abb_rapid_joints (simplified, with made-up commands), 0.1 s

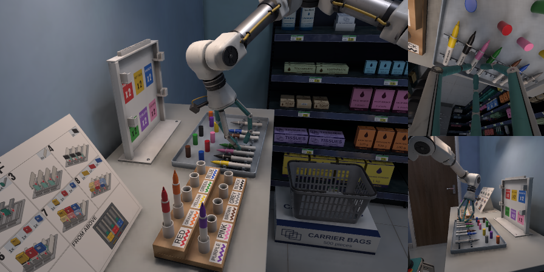R joints 123 30 -129 99 121 -82 147, 543 -208 49, -32 -15 -94, -4 -98 17, 25, tips 0 -19 200, 16 10 199, -16 9 199. Torso joints 257. Base. Camera 450 578 487, 22 -86 -46, -97 -24 -3
MoveAbsJ [123.4,30.0,-128.6,99.2,121.0,-82.0,147.3], v10, fine, tool0;
g_MoveTo 24.9;
Set_thumb [0.0,-19.4,199.8];
Set_index [16.1,9.9,199.3];
Set_middle [-16.0,9.1,199.0];
Set_torso [257.4];
Set_base [0.0,0.0,0.0];

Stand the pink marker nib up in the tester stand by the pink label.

MoveAbsJ [122.4,29.8,-128.8,98.7,120.5,-81.2,147.3], v40, fine, tool0;
g_MoveTo 25.3;
Set_thumb [0.0,-19.3,199.8];
Set_index [16.2,10.0,199.2];
Set_middle [-15.6,8.8,199.0];
Set_base [-0.1,0.0,0.0];
